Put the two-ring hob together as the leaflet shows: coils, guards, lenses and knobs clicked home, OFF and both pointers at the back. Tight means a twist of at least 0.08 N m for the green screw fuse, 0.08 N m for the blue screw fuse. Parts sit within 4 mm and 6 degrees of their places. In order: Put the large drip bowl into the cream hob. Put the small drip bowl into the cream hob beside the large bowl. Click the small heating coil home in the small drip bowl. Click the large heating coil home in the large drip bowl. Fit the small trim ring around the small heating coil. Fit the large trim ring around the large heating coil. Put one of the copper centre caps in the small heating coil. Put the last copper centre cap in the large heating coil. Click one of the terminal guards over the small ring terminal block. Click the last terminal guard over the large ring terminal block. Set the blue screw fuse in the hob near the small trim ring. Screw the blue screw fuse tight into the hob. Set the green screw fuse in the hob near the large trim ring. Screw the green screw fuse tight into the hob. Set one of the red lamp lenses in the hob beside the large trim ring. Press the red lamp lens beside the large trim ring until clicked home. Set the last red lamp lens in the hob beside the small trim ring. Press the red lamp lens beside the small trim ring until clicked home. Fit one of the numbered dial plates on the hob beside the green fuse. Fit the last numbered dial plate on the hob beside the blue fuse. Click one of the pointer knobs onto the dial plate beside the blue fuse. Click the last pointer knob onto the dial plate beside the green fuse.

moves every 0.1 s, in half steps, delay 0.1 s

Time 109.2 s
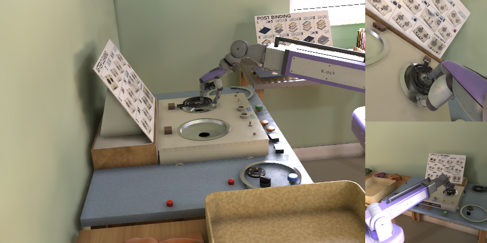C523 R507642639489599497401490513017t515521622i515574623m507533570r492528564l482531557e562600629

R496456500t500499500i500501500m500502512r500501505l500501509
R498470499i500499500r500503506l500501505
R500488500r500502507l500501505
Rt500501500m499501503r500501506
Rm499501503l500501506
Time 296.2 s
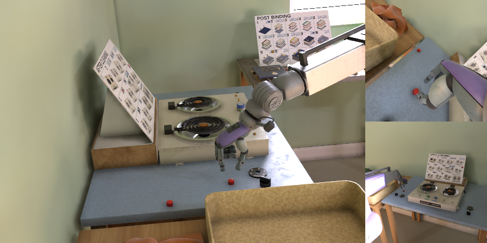C523 R516650515500600500400500495011t515526622i515569623m506536587r491532578l482532570e566594530

R502540501
R502542501
R502534501502500501500
R501520503
R501510503
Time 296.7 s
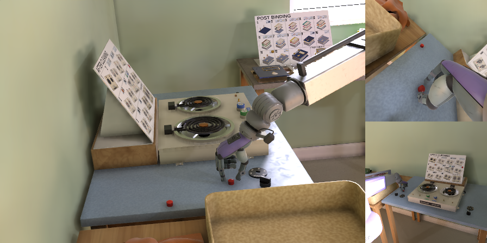C523 R516659515500600500400500496011t515526622i515569623m506536587r491532578l482532570e566602529

hold
R502498501
Rt500501500
Rt500505500i500497500
hold
Ri500496500
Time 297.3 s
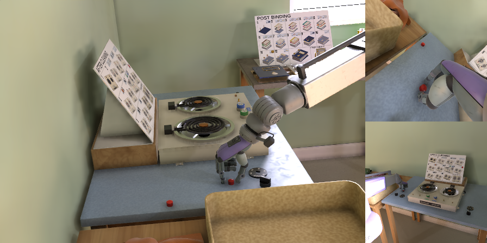C523 R516661515500600500400500496009t515528622i515568623m506536587r491532578l482532570e566603529

Rt500504500i501496499
Ri501495499
Rt500503500i501497499
Rt500499500i499505501
Rt500504498i499501500m500500499r500499498l501500499
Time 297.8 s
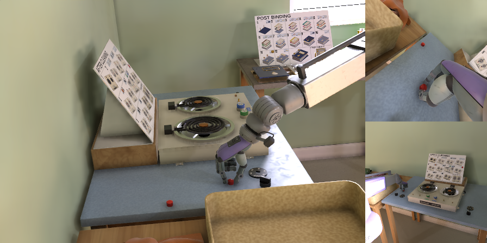C523 R516661515500600501400500496002t515532622i516563622m506536586r491532578l482532570e566603529

Rt501508497i501496499m501498496r500499496l501499497
Rt501512496i502490498l502499496
Rt501509497m500498496r500499496l502499496
Rm500498496r500499496l502500496
Rm500498496r500499496l501499496
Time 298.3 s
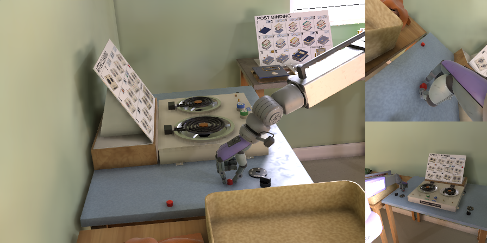C523 R516661515500600501400500496000t516536620i516564622m507534582r491531575l483531566e566603529

Rm500499496r500499496l501499496
Rm500499496r500499496l501499496
Rm500499496r500499496l501500497
Rt501507498i500491498m500499496r500499496
R502496501m500499496r500499496l500501498
R502492501
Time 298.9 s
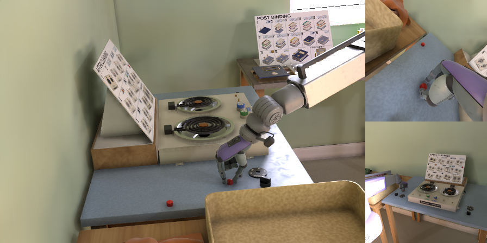C523 R516661515500600501400500496000t516536620i516564622m507532576r492529569l484530560e566603529

R505484508t501508497m500500497r500500496l500501498
R510474518
R522464540
R536460566t501509497m500501498r500500497
R547458585
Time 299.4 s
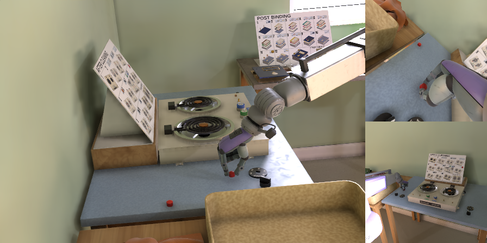C523 R518655520500600500400500496000t516535621i516564622m507532572r492529565l483531557e568599532

R551458595
R553458601
R553462601498500499500
R555462600
R555462600
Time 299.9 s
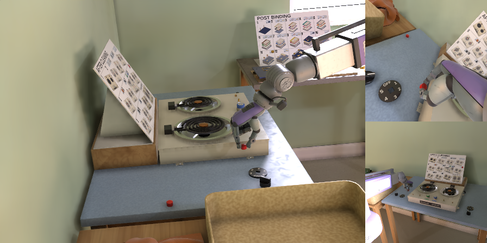C523 R529647542500600500400500495000t516536621i516564622m507533570r492529564l483531556e581590553

R550468592
R542480579
R529496555
R517508533
R507510514
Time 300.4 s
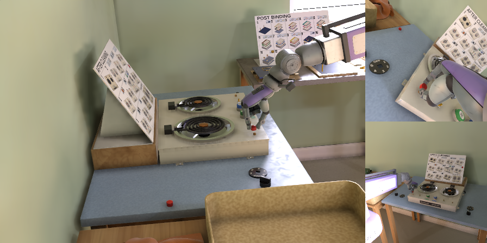C523 R541641563500600499400500495000t516536621i516564622m507533570r492529564l483531556e592585571

hold
hold
hold
R502504501
R503508499501498503500
R503512499
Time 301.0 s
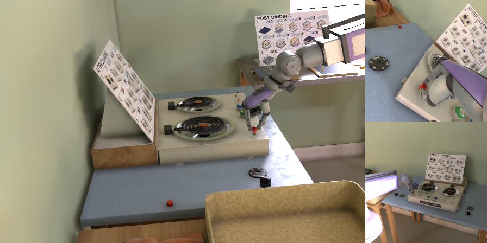C523 R541643564500600500400500495000t516536621i516564622m507533570r492529564l483531556e593586572

R502512501
R502512501
R502508501
hold
hold
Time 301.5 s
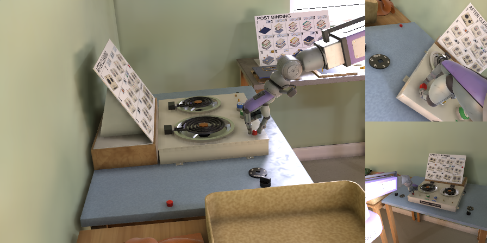C523 R541646564499600500400499495000t516536621i516564622m507533570r492529564l483531556e593589572

hold
R501500503t501504499i501496499r500500499
Rt500499500i500499500r500500501
Ri500501500r499500500
R502498501r500500499
R502496501t500499500i500501500r500500499
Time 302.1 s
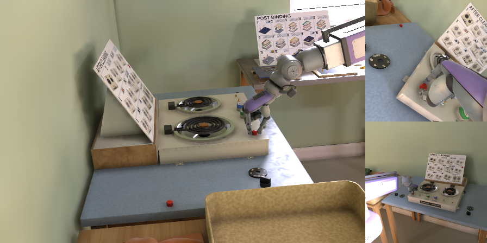C523 R541646564499600500400499495000t516534621i516565622m507533570r492529565l483531556e593589572

R502494501
R502488501
R502480501
R502478501
R499480502
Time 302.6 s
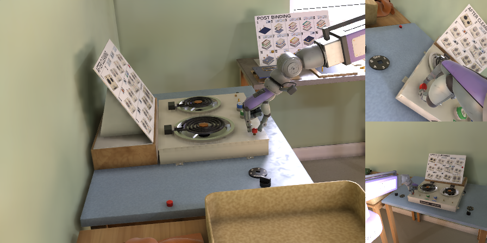C523 R541644564499600500400499495001t516533621i516566622m507533570r492529565l483531556e594587572

R494486501
R490492501
R483498501498502499500
R478498500
R478498500
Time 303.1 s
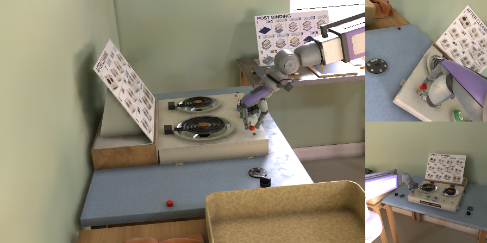C523 R538641564499600499400499495001t516533621i516566622m507533570r492529565l483531556e591585572

R484500502501500498500
R492504502
R497508501
R502512501
R502512501
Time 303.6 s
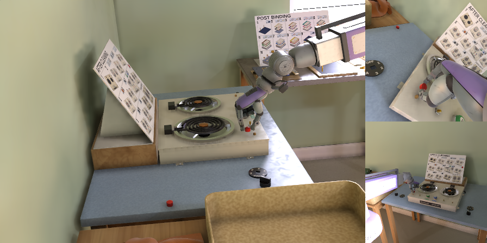C523 R535642564500600500400500496001t516533621i516566622m507533570r492529565l483531556e587586571

R502512501
R502510501
R502510501
R502508501
hold
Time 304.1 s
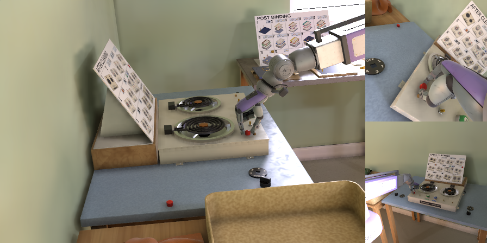C523 R535645564500600500400500496000t516534621i516566622m507533570r492529565l483531556e587589571

R502504501
hold
Rt499497501
Rt499496501
hold
R503502502
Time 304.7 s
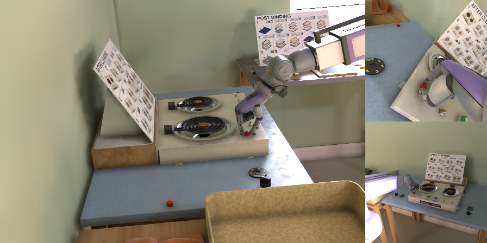C523 R535646563500600500400500496000t516536620i515566623m507533570r492529565l483531556e587589571

R505504503t499495501
R505506503501500503500
R503508502t499494502i500498499
Rt499493502
Rt499491503
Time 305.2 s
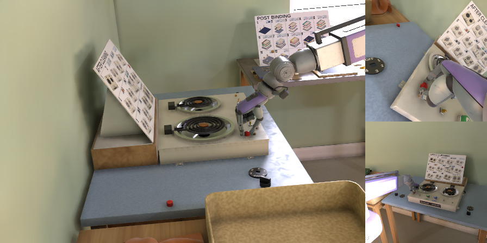C523 R535646564499600500400499496000t516537619i515567622m507533570r492529565l483531556e588590571

Rt498489504i500502500m500500504r500500503l500500503
Rt499496502m499503516r499503512l499501514
Rt500502500i501497500m500502512r499502509l500501511
Rt500505499i501491499m500501503r500501501l500500504
R503506502m500499496l501500496
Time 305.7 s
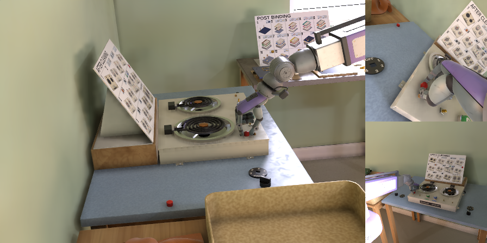C523 R535646564499600500400499496000t516538620i516568622m506535583r491531575l482532567e588590571

Ri501492499r500499496l501500496
R503508502t500501500i501495499m500499496r500499496l501500496
Rt499499501i500497500m500499496r500499496l501500496
Rt499498501i500498500r500499496l501500498
Rt499497501i500499500m500500499r500500498l500500501
Rt499496502m500501502r500501501l500500504
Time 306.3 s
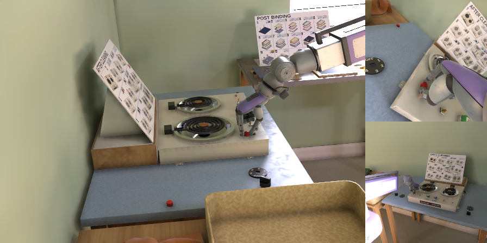C523 R535646564498600500400498496000t516539620i515568623m507533576r492529569l483531560e588590571

Ri500501500m500501504r500501502l500500505
Rt499495502m500501505r500501503l500500505
R502510501m500501505r499500503l500501505
Rm500501504r499500503
Ri500501500m500501503l500501503
R501512503m500501502r500500501l500500503
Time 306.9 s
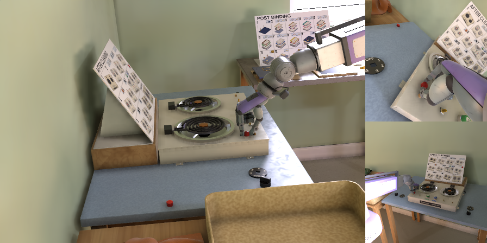C523 R535646564499600500400499496000t516539620i515569623m507534582r491530574l482532566e588590571

Rm500501502
Rr500500501
Rt499494502
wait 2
R501508503m500500501
R499504502
R499500502
R499498502t499497501i500498499
Rt500504500i501492499m500500498r500500498l501501500
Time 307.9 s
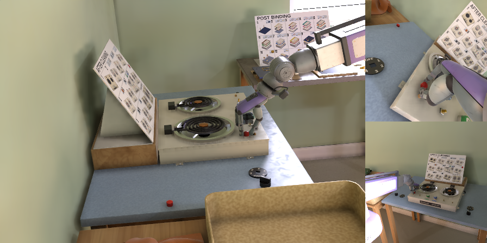C523 R535646564499600500400499496000t516538620i515569623m507535585r491530576l482531568e587590571

Rt500509498i501487498m500498496r500499496l501500497
R502498501t500510497m500498496l502500496
Rm500498496r500499496
Rt500510497m500499496r500499496l501500496
Rt500506498i500495499m500499496r500499496l501500496
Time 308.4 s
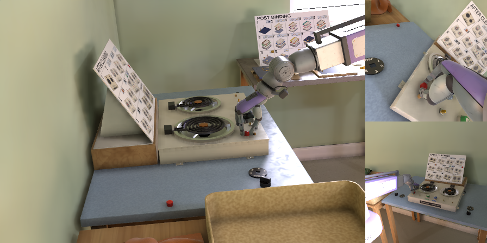C523 R535646564499600500400499496000t516537621i515565623m507534581r492529573l483531564e587590571

Rt500505499i500497500m500499496r500499496
Rm500500497r500500497
Rl500500501
Rm500501500
hold
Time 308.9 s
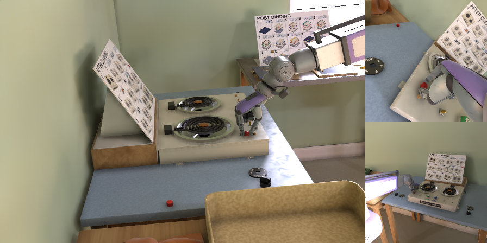C523 R535646564499600500400499496000t516537622i515566623m507533575r492529569l483531560e587590571

R501498503
R501494503t501507498i501494499r500501498
R503488502t501506498i501496499m500500499
R509482501
R518482502501500498500t500505498m500499500r500500499
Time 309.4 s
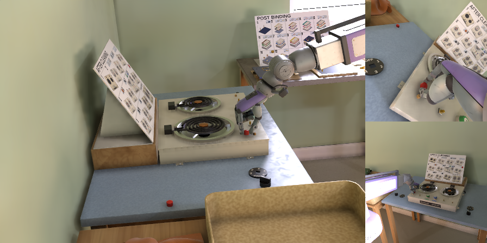C523 R535645564499600500400499496000t516538622i515566623m507534576r492529568l483531561e587589571

R528486501i500495499l501500502
R532490502501500498500
R527494503501500498500
R518496502
hold
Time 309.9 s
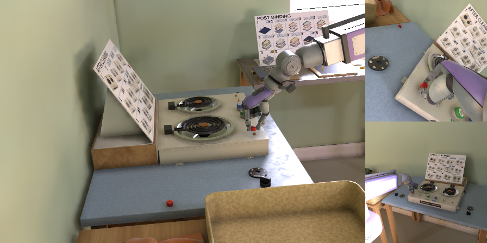C523 R541642564501600501400501496000t515538621i515567622m507533576r492529569l483531561e593586571

hold
hold
hold
R502504501502500497500
R502510501
R502514501502500497500
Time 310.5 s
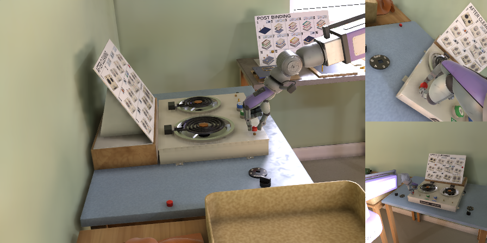C523 R542643564502600502400502496000t515538621i515567622m507533576r492529569l483531561e593586571

R502514501
R502510501501500498500
R502508501
hold
hold
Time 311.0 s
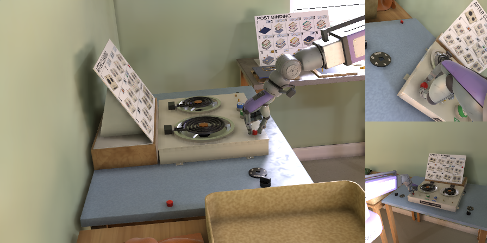C523 R542646564503600503400503496000t515538621i515567622m507533576r492529569l483531561e592588570

hold
Rt501504499i501496500r500500499l500500501
R501500503t500501500i500499500r500500499
Rt500499500i500500499r499500500l501500500
R502498501i500501500r499500500l501500500
R502496501t500499500r500500499
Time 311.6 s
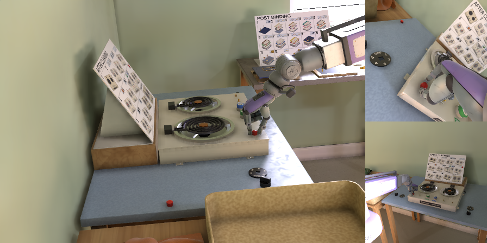C523 R542646564503600503400503496000t515537622i515567623m507533576r492529569l483531561e592588570

Rt500499500i500501500r501500500
R502496501t500497500i500503500
Rt500491500i500507500m500501503r500500503l500500502
Rt500488500i500508500m500500505l500500504
R501498503t500489500i500505500m500500506r499501506l500500505
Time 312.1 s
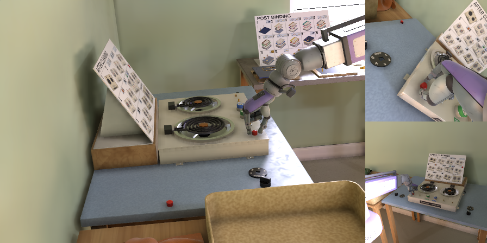C523 R542645564503600503400503496003t515534622i515571623m507533576r493529570l483531561e592588570

Rm500501505r499502505l500500505
R501496503i500499500r499502504l500501503
R502490501m500501503r499501503l500501503
R502484501i500498500m500501503
R502482501i500497500r500500501l500501502
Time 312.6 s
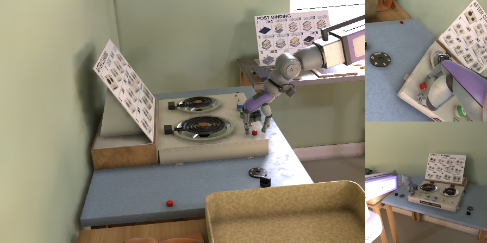C523 R542645564503600503400503496017t515523622i515575623m507534583r491531577l482531567e592587570

R502484501m499501502l500501502
R502484501m499502501
R499486502l500501502
R496492502m500501501
R492498502499500502500
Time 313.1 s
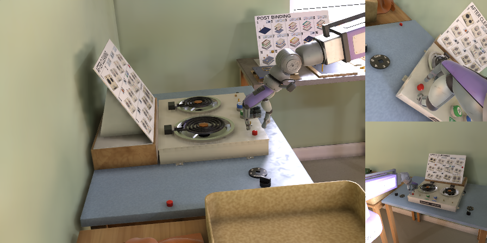C523 R542641564503600503400503496016t515523622i516573623m506536586r491531578l482532570e592584570

R490498501
R490498501498500503500
R487498501
R487500501498500503500
R486498500496500502500
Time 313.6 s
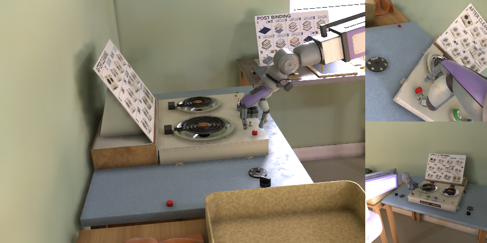C523 R540641564502600502400502496016t515523622i516573623m506536587r491531578l482532570e590585571

R487498501
R490498501498502503500
R494502501
R499506502499500502500
R501510503
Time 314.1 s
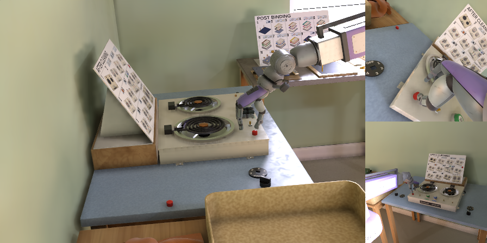C523 R536641564500600500400500496016t515523622i516573623m506536587r491531578l482532570e588585571

R502512501
R502512501
R502514501
R501516503t501499501
R499518502
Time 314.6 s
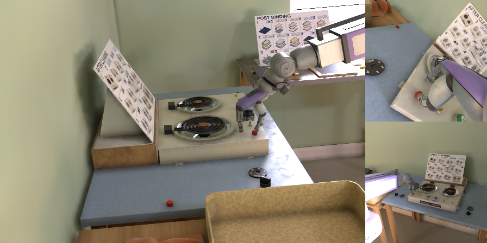C523 R536643564500600500400500496016t514523621i516573623m506536587r491531578l482532570e588587571

R499520502
hold
Rt501498502
Rt501499502
hold
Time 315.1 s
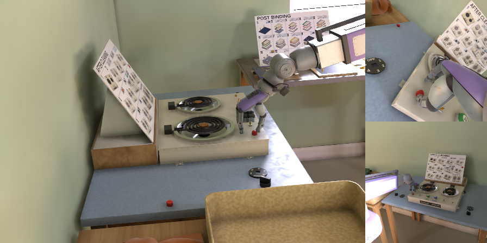C523 R536645564501600500400501496022t514517622i516573623m506536587r491531578l482532570e588588571

Rt501507500
Rt501505499i500501500
R503500502t501508498i500499500
R508500503t501512498i500495500m500499497r500499497l501500498
R511498502t501516497i501490499m500498496r500499496l501499496
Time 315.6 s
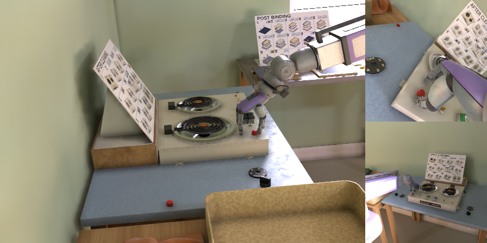C523 R536646564500600500400500496023t515517623i516573623m506536587r491531578l482532570e588589571

R511494502t501515497i501490499m500498496l502499496
R506488502t500502500i499504500m500501502r500500501l500500502
R502482501t500498501i499505501
R497480501t499500500i499505501l499501504
R493482500t500506499i500495500m500500499r500500499l500501501
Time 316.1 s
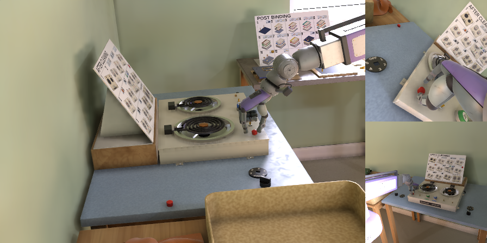C523 R538644564500600500400500496011t515524622i516567622m506535584r492531576l483531568e590588571

R490488501t501513497i501488498m500498496r500499496l501500497
R488494500t500502500i500499500m500500501r500501500l500500501
R490500501m500501502r500500501
R492502502l500501502
Rl500501501
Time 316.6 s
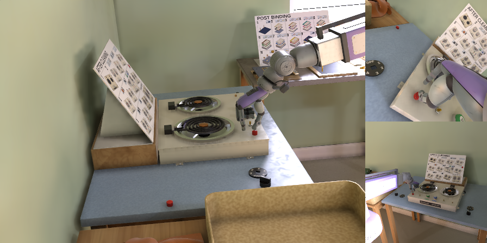C523 R536642564500600500400500496006t515529621i516565623m506535586r492531577l482532569e588586571

hold
hold
R502500501
R504502500502500501500
R504506500
R502512501
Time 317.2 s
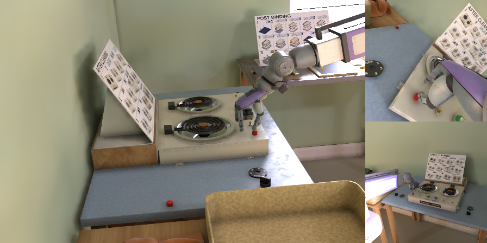C523 R535642564500600500400500496009t515527622i515567623m506536587r492531578l482533570e587586571

R502516501t500498501
R501518503
R499522502t500497502
R499524502
Rt499495503
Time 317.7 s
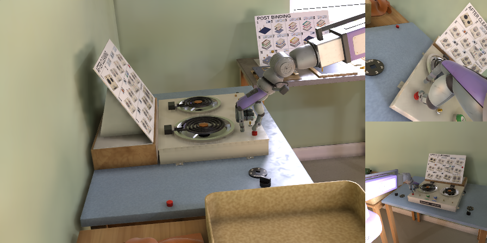C523 R536643564500600500400500496007t515530620i515567623m506536587r492531578l482533570e587587571

R497524501
R497524501t499493504
hold
Rt499492504
R497522501t499491504
R499516502
R499504502t500490504
